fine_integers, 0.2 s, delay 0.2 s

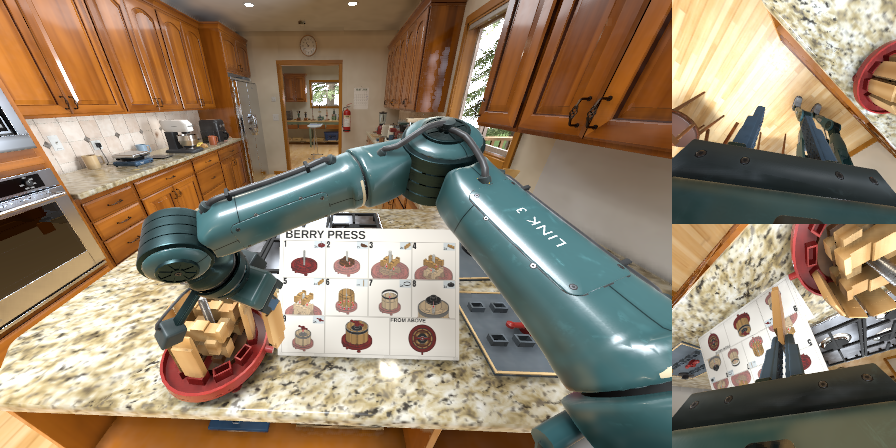R 424 -3 214, 36 -33 -88, 66 75 -1, 6. L 377 424 270, -1 2 -100, 15 -99 -2, 52. Base. Camera 116 -29 526, 83 -28 -48, -31 -95 0
42428,-285,21436,9432,24890,-2555,569,37702,42442,27011,-31157,-2306,188,5229,0,0,0

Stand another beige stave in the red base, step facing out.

45323,6926,18865,9434,24942,-2404,0,37727,42424,27015,-31169,-2306,185,5229,0,0,0
